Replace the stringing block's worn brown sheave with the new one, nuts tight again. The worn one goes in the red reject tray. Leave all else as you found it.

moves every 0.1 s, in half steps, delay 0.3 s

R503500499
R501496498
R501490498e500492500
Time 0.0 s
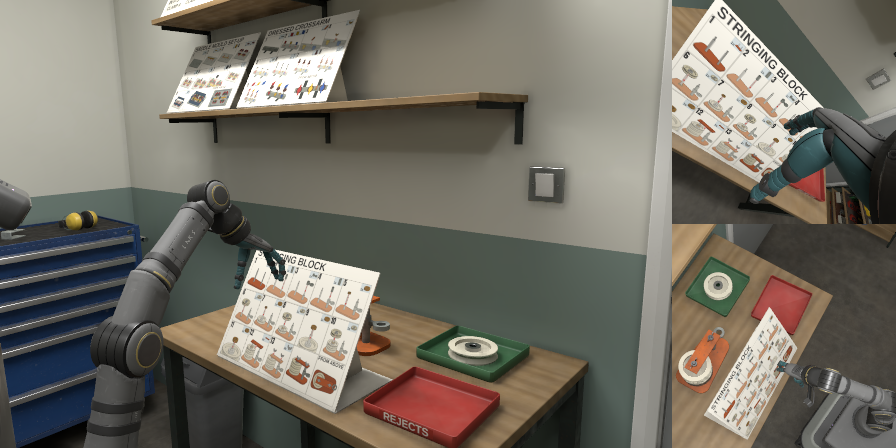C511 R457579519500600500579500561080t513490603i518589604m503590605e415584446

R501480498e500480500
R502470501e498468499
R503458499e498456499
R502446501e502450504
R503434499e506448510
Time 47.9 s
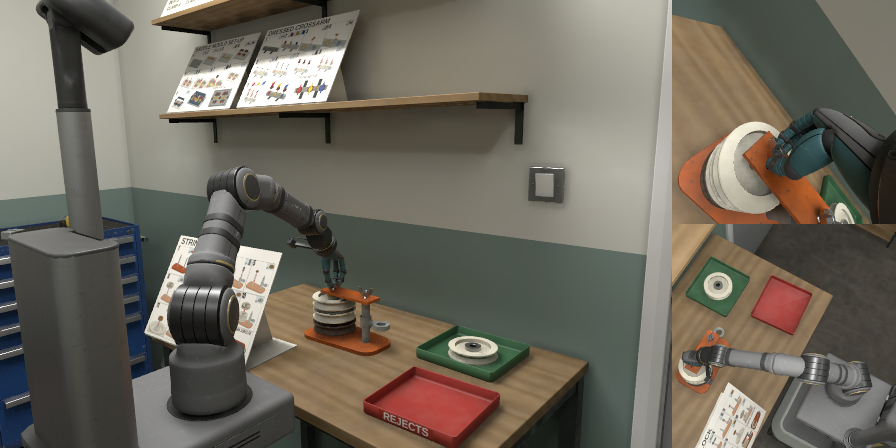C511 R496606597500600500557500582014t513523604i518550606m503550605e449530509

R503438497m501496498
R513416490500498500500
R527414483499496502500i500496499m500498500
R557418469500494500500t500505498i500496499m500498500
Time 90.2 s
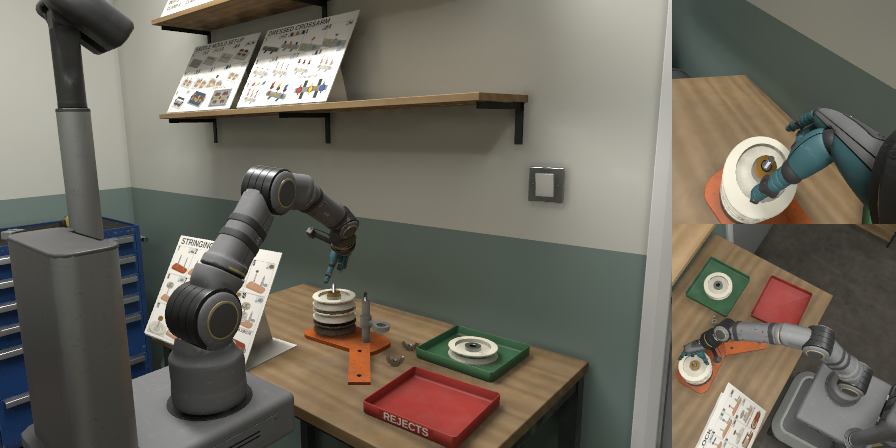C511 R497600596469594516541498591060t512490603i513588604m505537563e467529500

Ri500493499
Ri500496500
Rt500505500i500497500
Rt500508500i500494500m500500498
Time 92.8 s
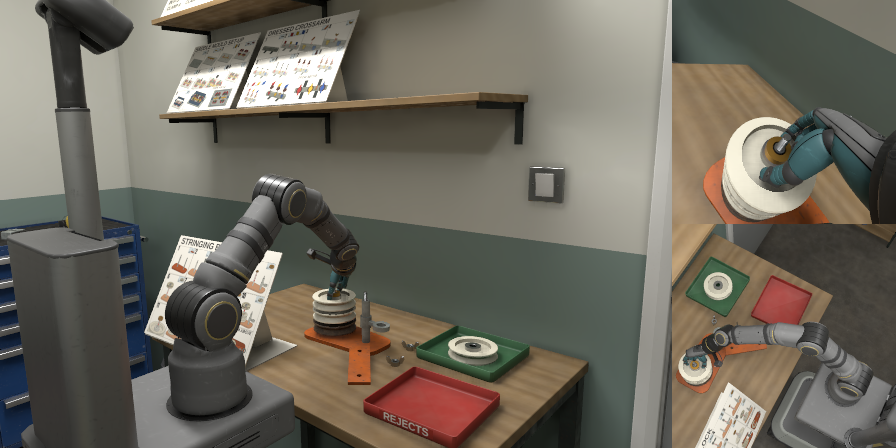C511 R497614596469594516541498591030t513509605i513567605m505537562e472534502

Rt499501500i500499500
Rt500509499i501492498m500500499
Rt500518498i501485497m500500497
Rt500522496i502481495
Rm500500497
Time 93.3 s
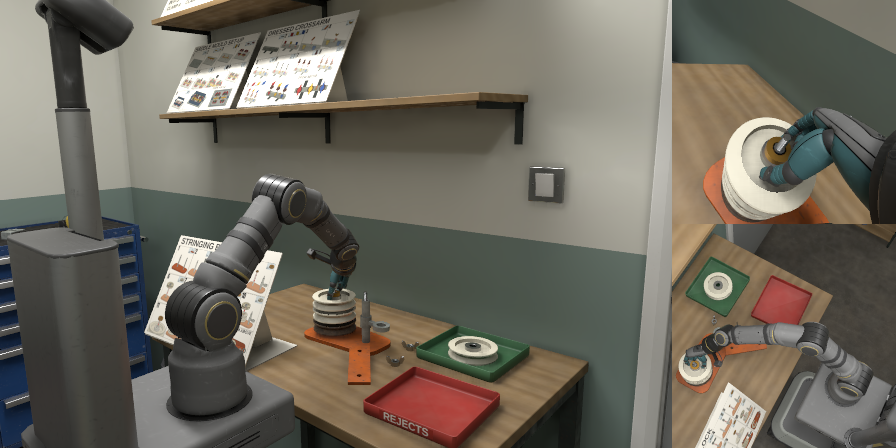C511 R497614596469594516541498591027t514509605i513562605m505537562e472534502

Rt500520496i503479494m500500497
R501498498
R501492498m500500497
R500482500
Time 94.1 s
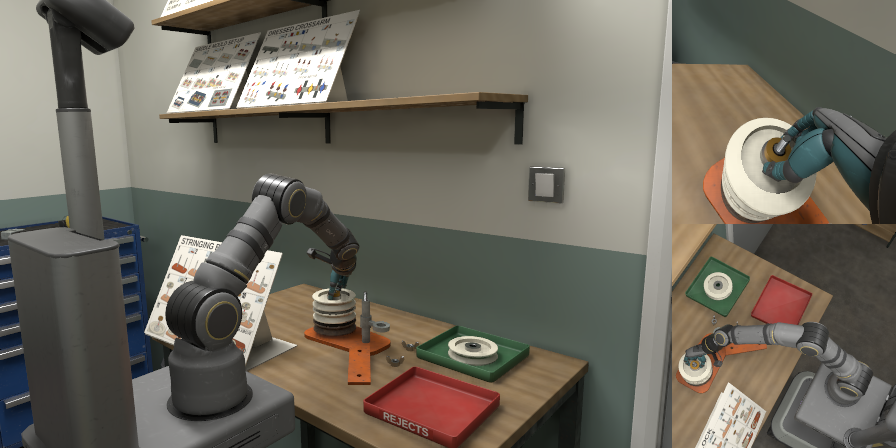C511 R497613596469594516541498591020t513516604i513560605m505537556e472534502

R501492498t502520495i503479493m500501498
Ri503480494
hold
hold
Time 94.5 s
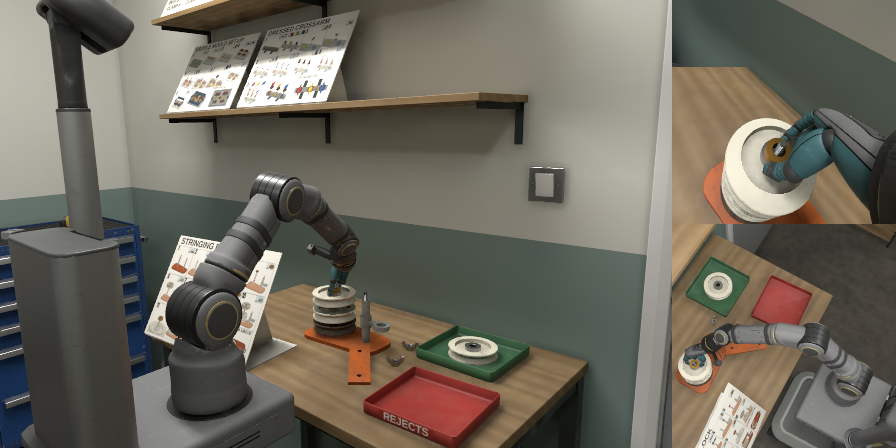C511 R497611597469594516541498591020t513515604i513559605m505537554e471533502

hold
R500494497
hold
hold
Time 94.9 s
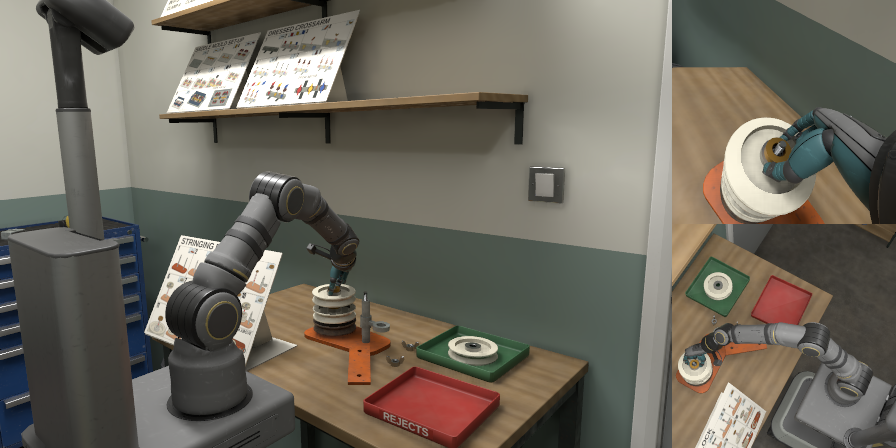C511 R497610596469594516541498591020t513516604i514559605m505538552e471533502

hold
R500484497t503519495
R500470497
R500446497
R500426497
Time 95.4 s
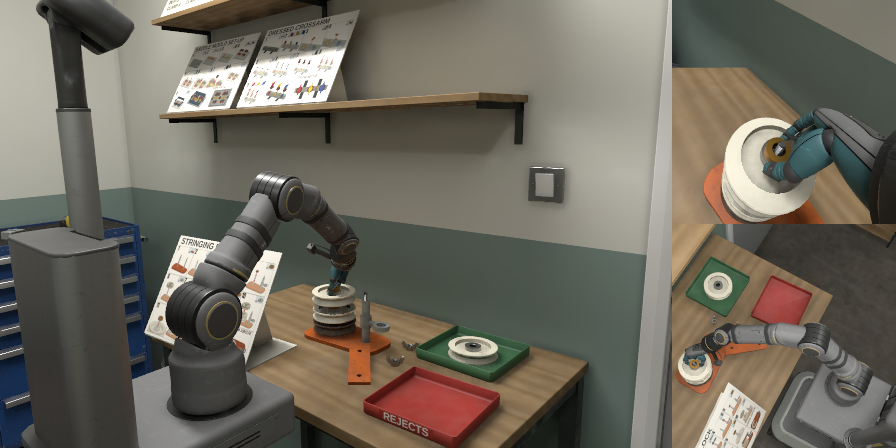C511 R497610596469594516541498591020t513516604i514560605m505538552e471532501

R501404496
R499386494
R499372486
R492366472
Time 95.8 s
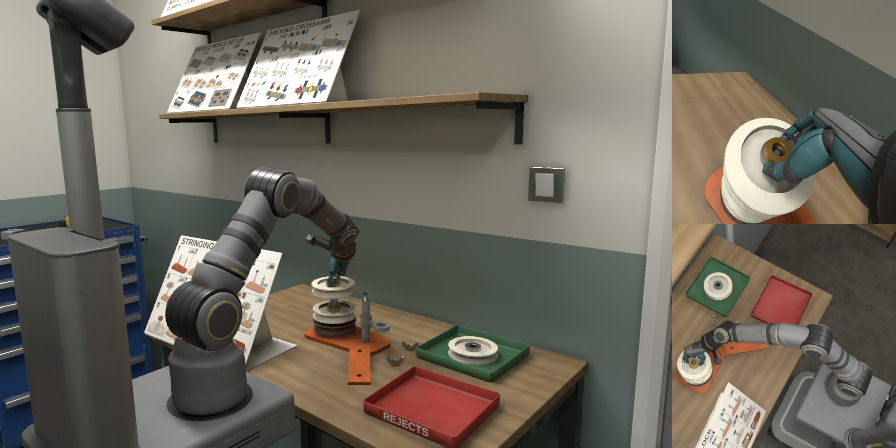C511 R496603596469594516541498591020t514516604i514559605m505538552e469530500

R485392443
R474432419t503519496
R470498405
R470554405
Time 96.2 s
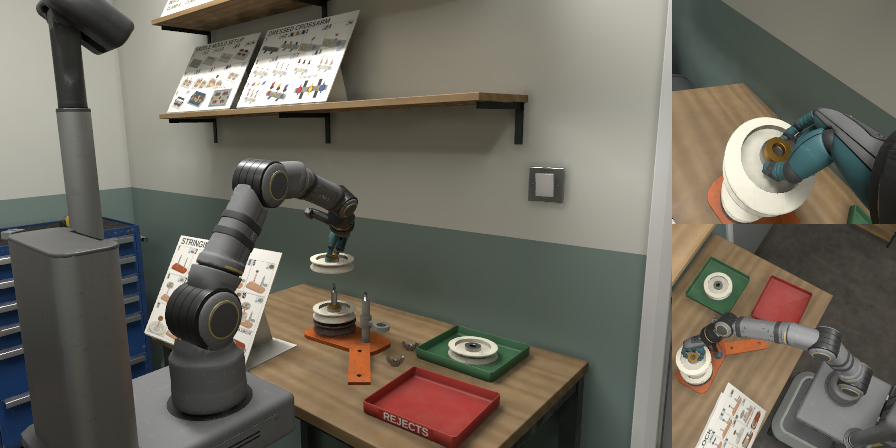C511 R496584594469594516541498591020t514516604i514559605m505538552e464525496

R472596412
R475618417
R476626420
R477628421
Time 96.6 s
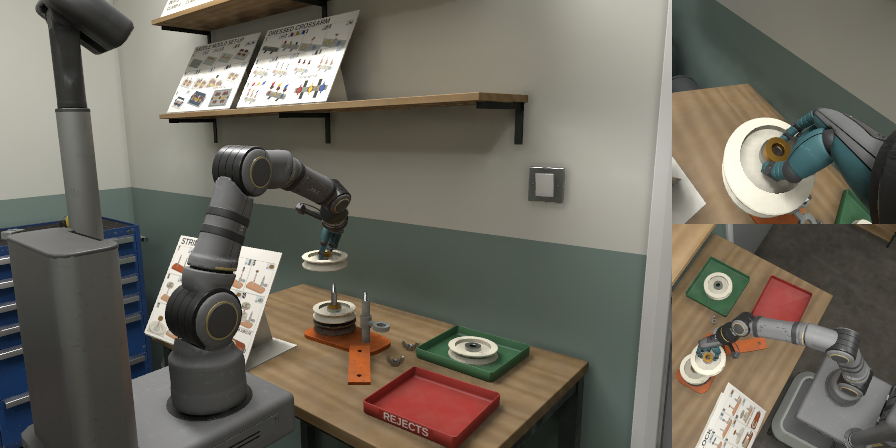C511 R491584581469594517541497591020t515515604i514559605m505538552e458518486

R477626424e517506498
R479622425
R481616432
R483608442
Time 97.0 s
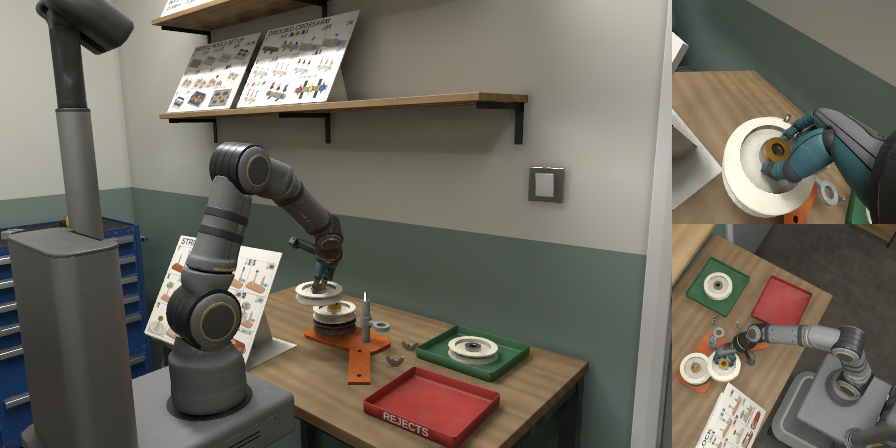C511 R488600571469594517541497591020t515515605i514559605m505538552e457517482

R487598456
R491588467
R494576479
R497562487
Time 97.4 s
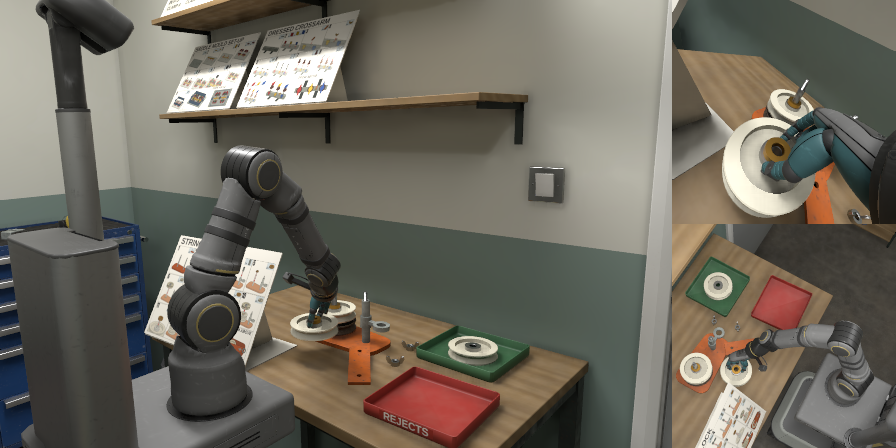C511 R484621559469594516541498591020t515515605i514559605m505538552e462519483

R499548494
R500534497
R501520498
hold
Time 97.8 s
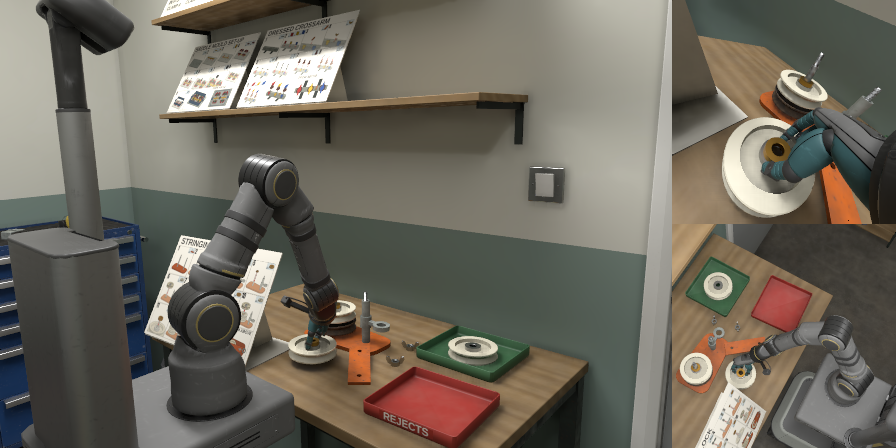C511 R483632556469594516541498591020t515515605i514559605m505538552e469523487

hold
hold
hold
R500500500t501510498i500490497
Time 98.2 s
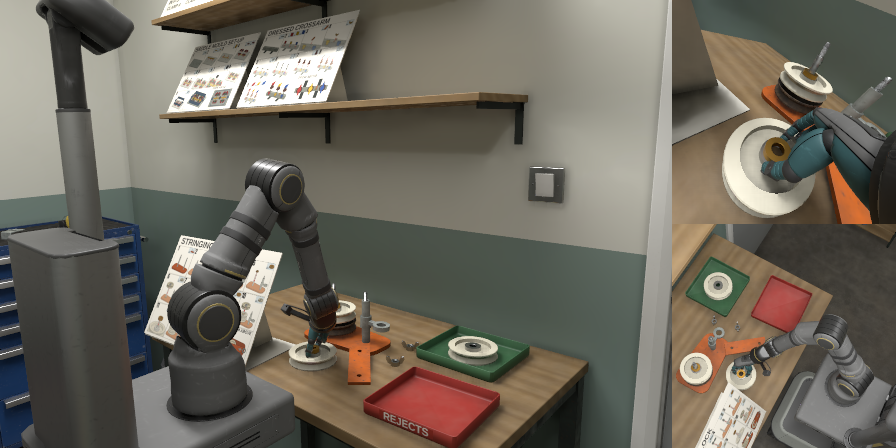C511 R483636556469594516541498591020t515515605i514559605m505538552e471526489

Rt499500500i500499500
Rt500499500i500501500
Rt500498500i501502500
Rt500498500
Rt500497500i500502500
Rt499492500i500509500m500499504
Rt498492500i499509500m500500505
Rt497493500m500500505
Rm500500505
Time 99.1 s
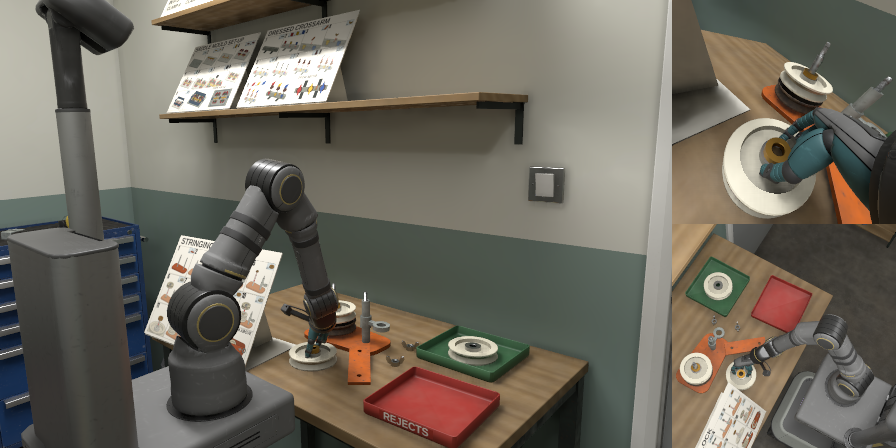C511 R483636556469594516541498591025t515512605i514562605m505538552e471526490

Rt497498499m500500504
Rm500499504
hold
Rt498500500
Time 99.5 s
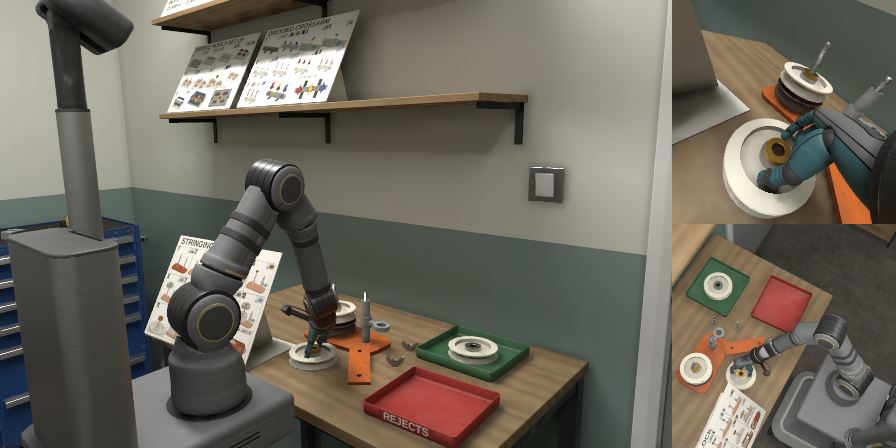C511 R483636556469594516541498591036t514505605i513570605m505537559e471526490

R501494498t498501500m500500501
R501482498t498502500
R500464500
R502442501t501503501
R504420508
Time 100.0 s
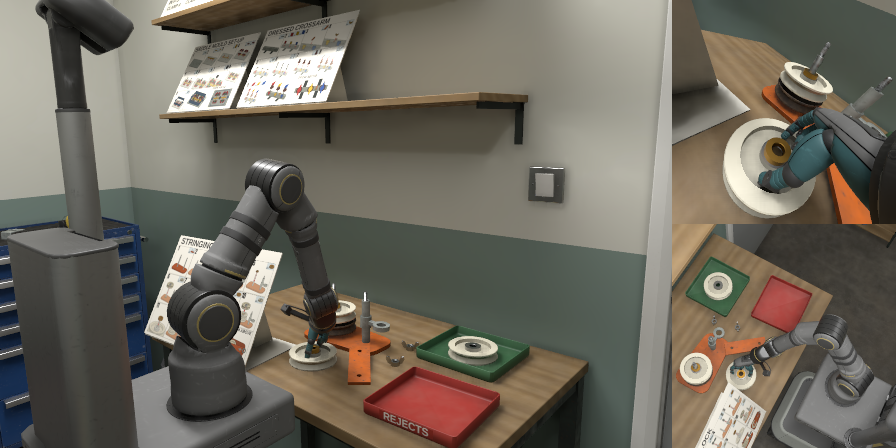C511 R483636556469594516541498591036t513504604i513571605m505536562e471526490

R509400520
R515388538t501501500
R520384558
R527388574
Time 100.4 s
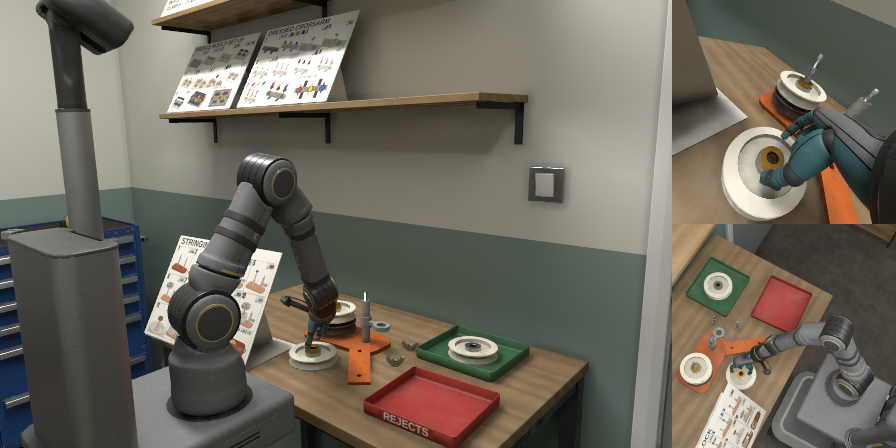C511 R483629556469594516541498591034t512507605i513571605m505536562e467522486

R531392585
R534402593
R537416603
R539436610
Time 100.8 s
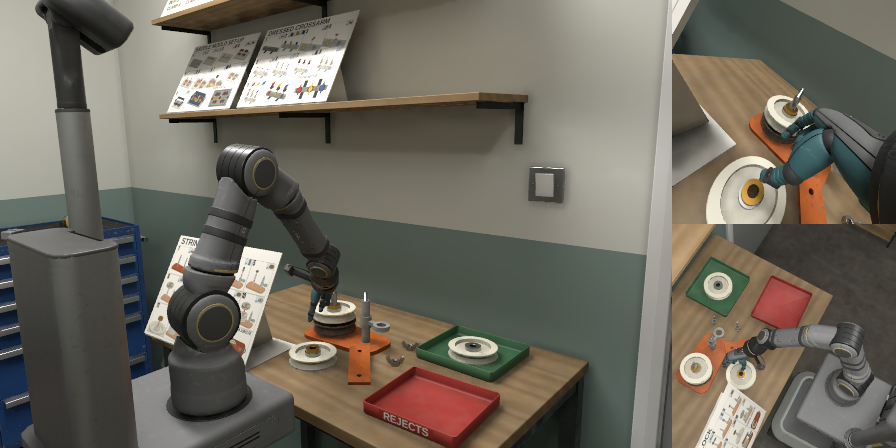C511 R485612564469594516540497591033t512508605i513571605m505536562e460518482

R539460613
R537482603
R530500590
R523512566
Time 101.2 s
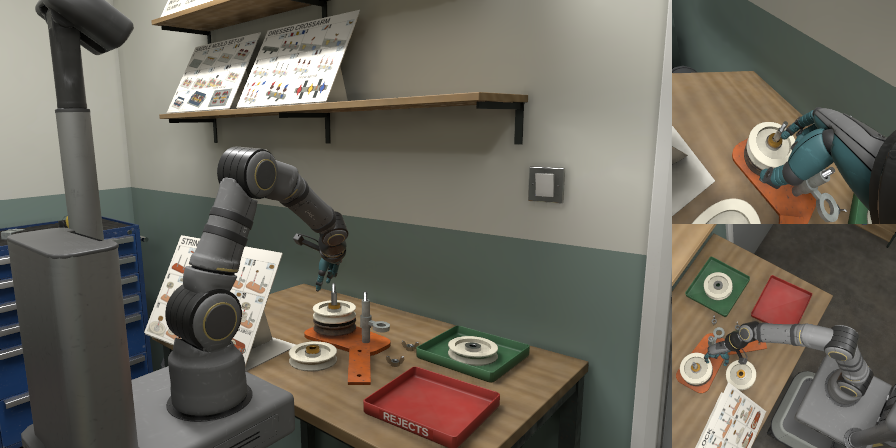C511 R491598579469594516540498592033t512508605i513571605m505536562e460520488

R515520541
R509520520
hold
hold
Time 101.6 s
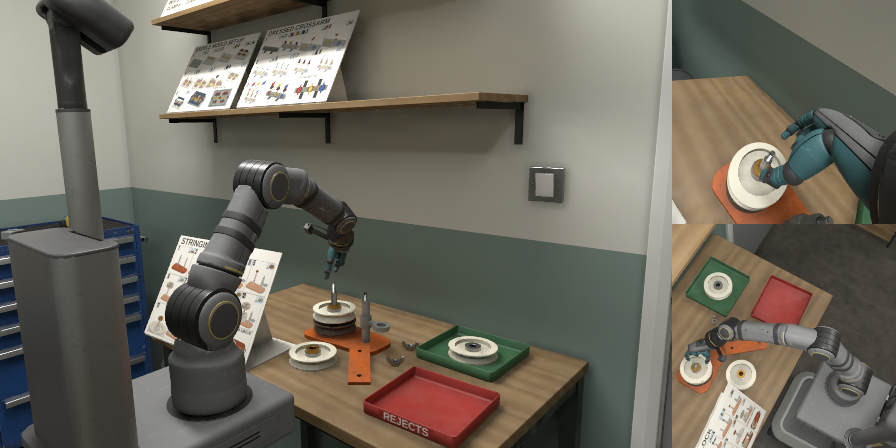C511 R496597593469594515540498591033t512508605i513571605m505536562e465527498

R500502500500500500500
hold
hold
hold
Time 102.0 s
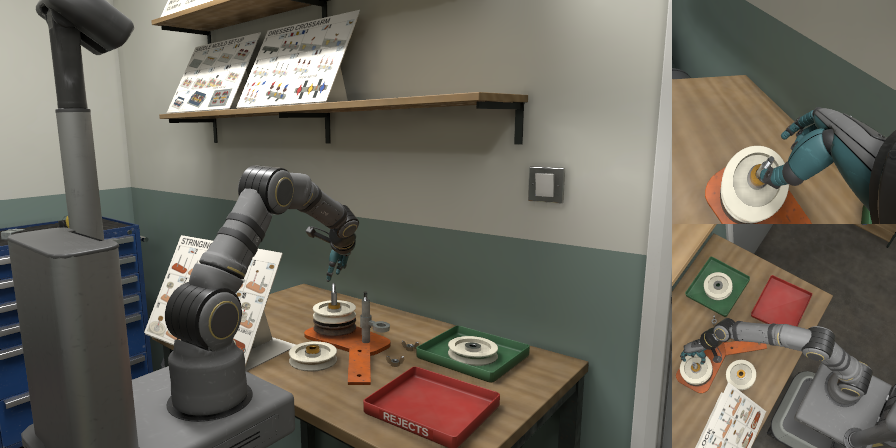C511 R497599596469594516541498591033t512508605i513571605m505536562e466529500

R503512500
R503526500
R503552500
R503572500
R503586500
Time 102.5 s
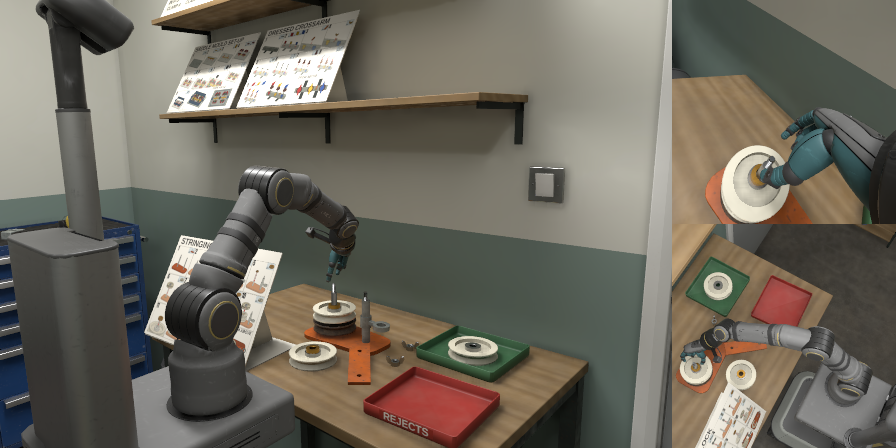C511 R496600596469594516541498591033t512508605i513571605m505536562e466529500

R500588500
R501578498
R501566498
R501550498
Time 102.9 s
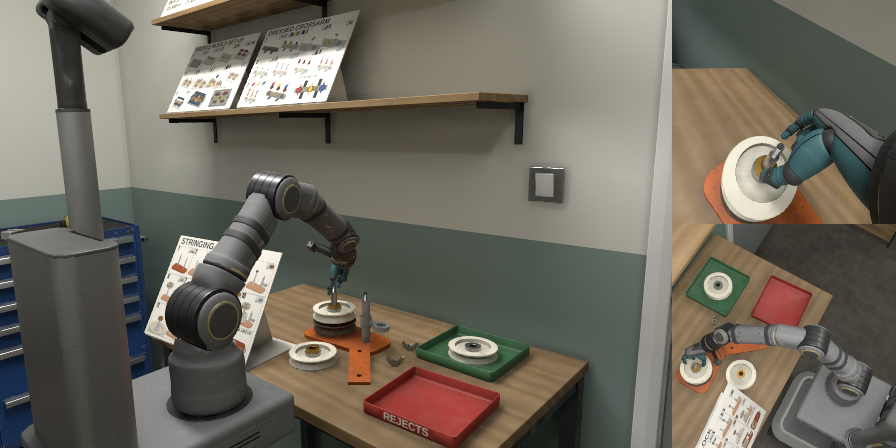C511 R497611596469594515540498591033t512508605i513571605m505536562e469532502

R501538498
hold
R501512498
hold
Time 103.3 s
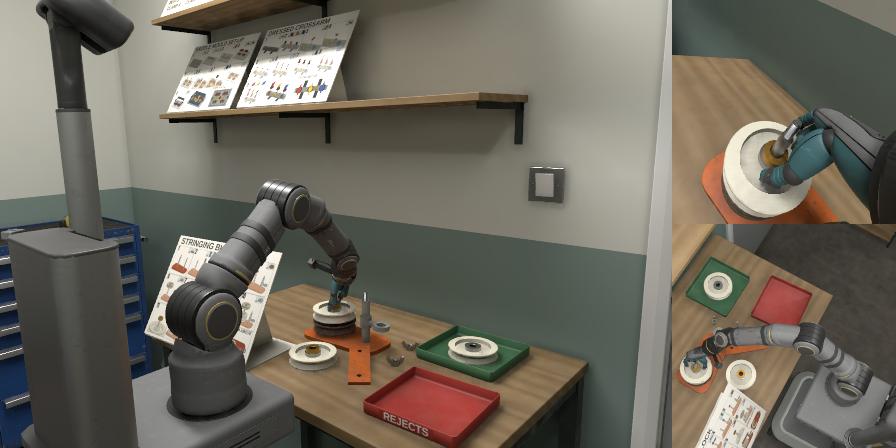C511 R497620596469594516541498591033t512508605i513571605m505536562e473537504

hold
Ri499500500
hold
hold
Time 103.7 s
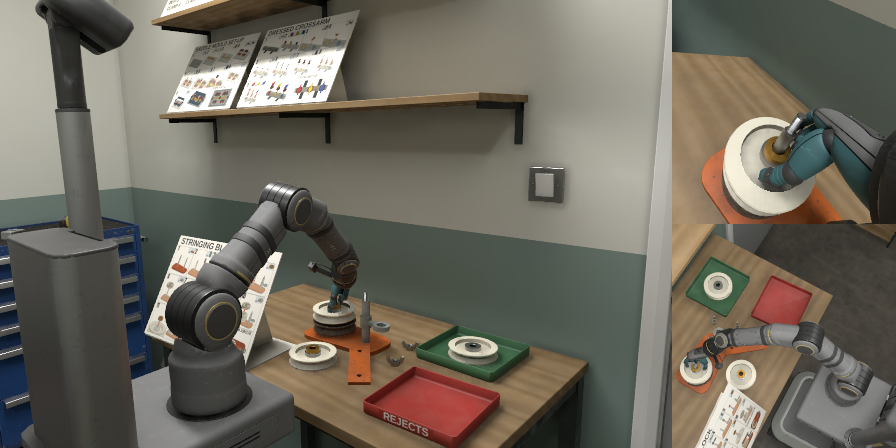C511 R497622596469594516541498591033t513508605i513571605m505536562e474538504

Rt499503500i500497500
R499504502t499505500i500495500
hold
Ri500495500
Ri500495500
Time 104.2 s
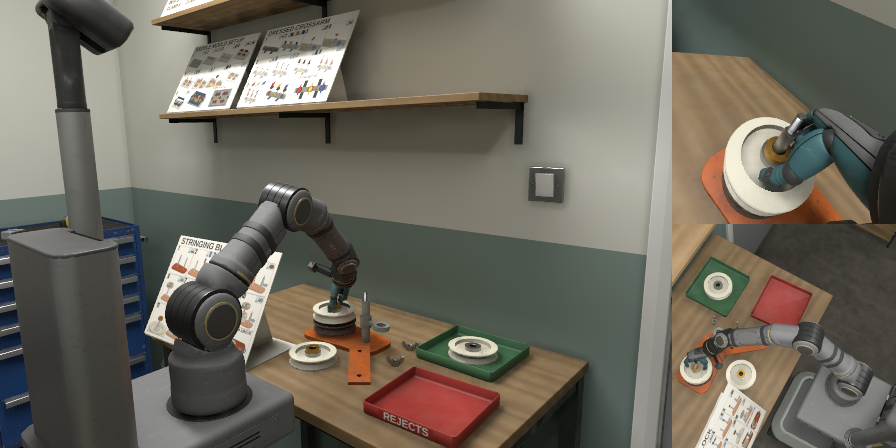C511 R497622596469594516541498591033t514508604i513571605m505536562e474538504

Ri500495500
Rt499500500i500495500
Ri500495500
Rt499502500i500499500
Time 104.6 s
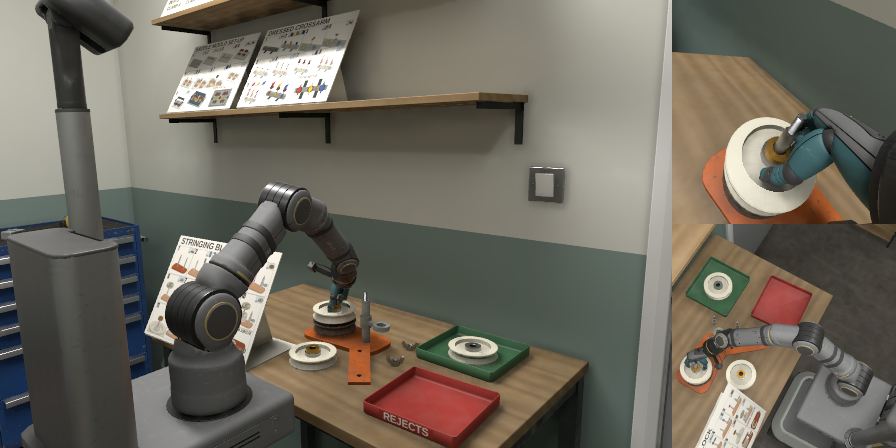C511 R497622596469594515541498591029t513509604i513565605m505536562e474538505

Rt500510499i501492498m500500499
Rt501518498i502485496m500500497
Rt501523496i503480494
R498504499i502482495m500500497
Rt500519496i502480494m500500497
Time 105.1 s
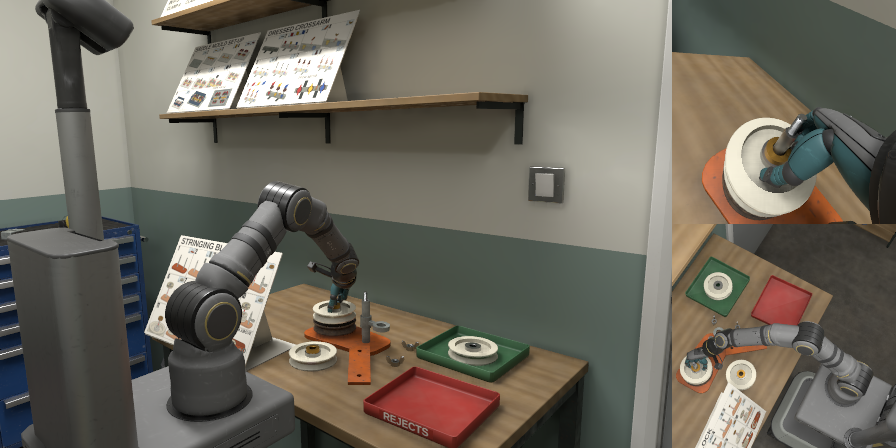C511 R497622596469594516541498591025t513511604i513561605m505536562e474538505

R498498499
R498492499m500500497
R500484497
R501474498
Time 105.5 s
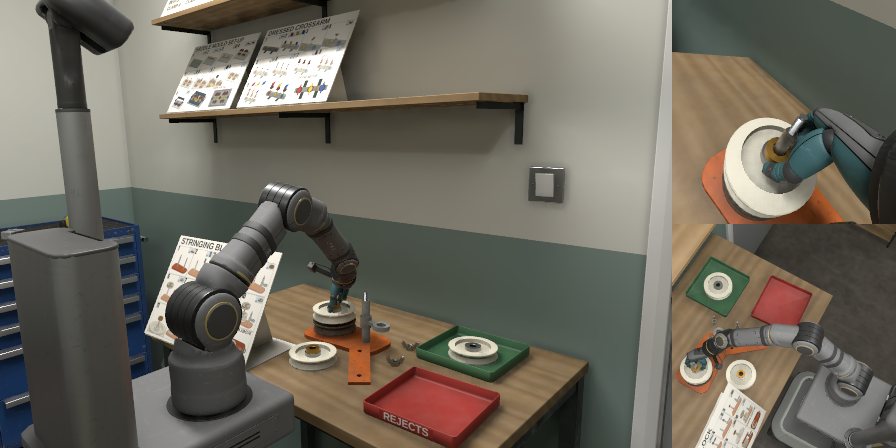C511 R497622597469594516541498591020t514515604i513559605m505537558e474538505

R501474498m500500498
hold
hold
R501490498m500501498
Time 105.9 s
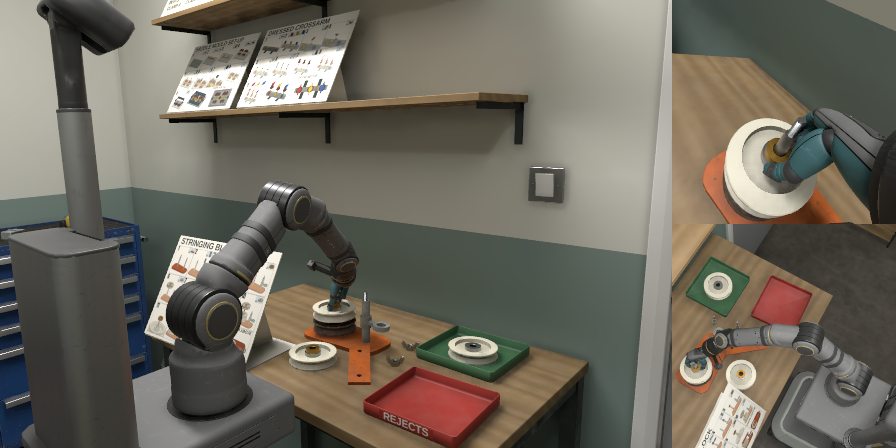C511 R496621597469594515541498591020t513516604i512559605m505537556e474537504

hold
hold
R500482497
R500468497
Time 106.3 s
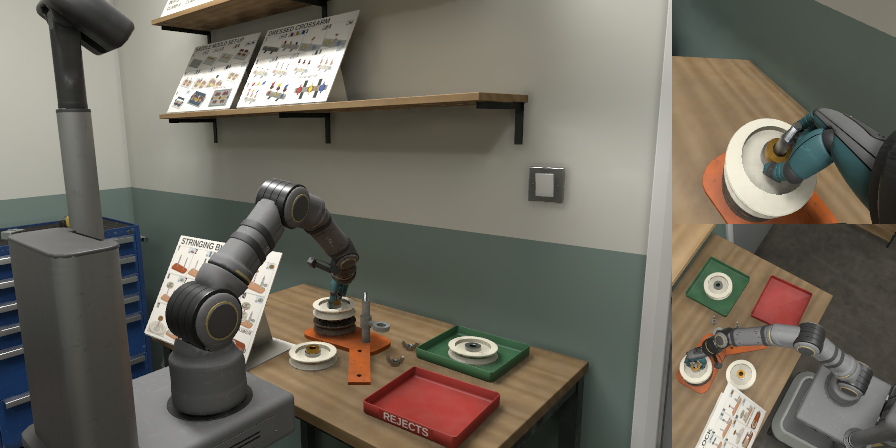C511 R497619597469594516541498591020t513515604i512559605m505537554e473536504

R500444497
R501422498
R501398498
R501384498
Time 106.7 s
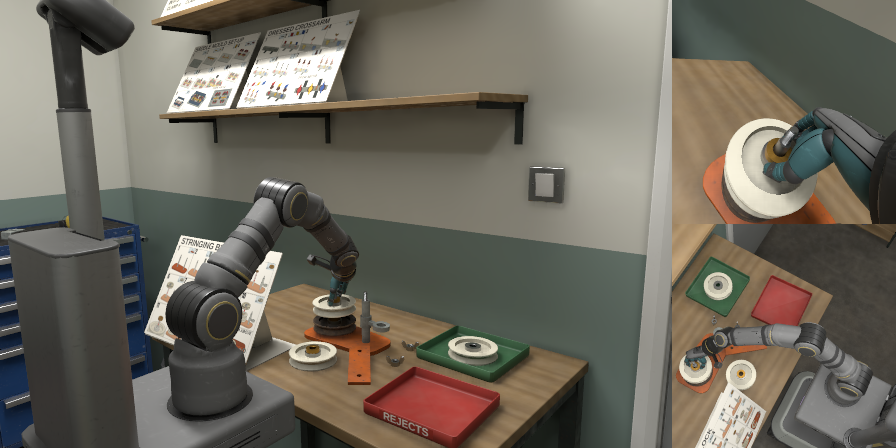C511 R496617597469594516541498591020t513515604i512559605m505538553e472535504

R501372498500496500500
R501368493500492500500
R497378466500486500500
R491398433500482500500
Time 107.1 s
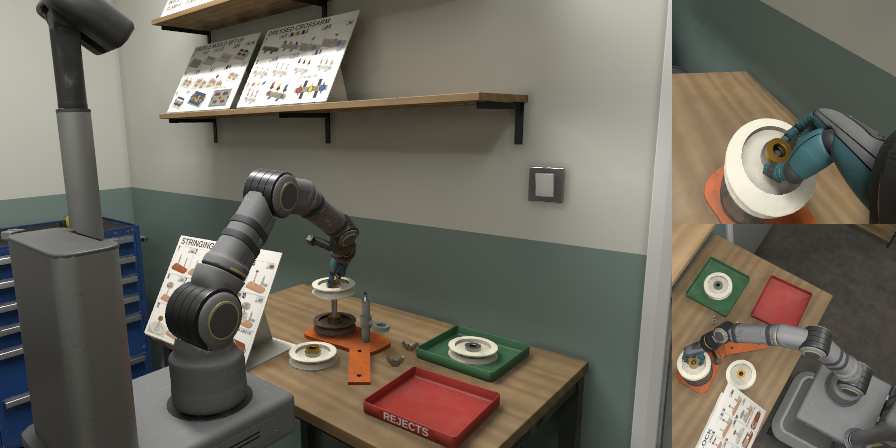C511 R496603597469594516541498591020t513515604i512559605m505538553e468531501

R483430395500480500500
R478460367500478500500
R476488353500478500500
R475510349499478502500
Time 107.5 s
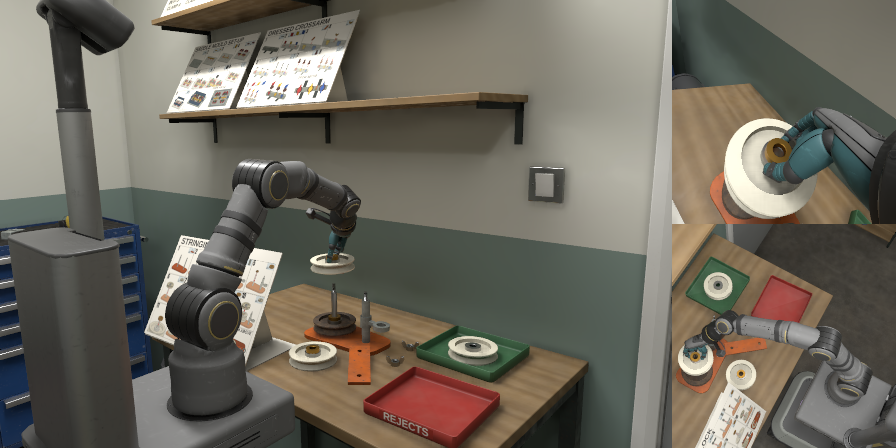C511 R496585591468594514534498594020t513515604i512559605m505538553e464525496

R473532351499478502500
R474554356499478502500
R476576366499478502500
R480594377499478502500
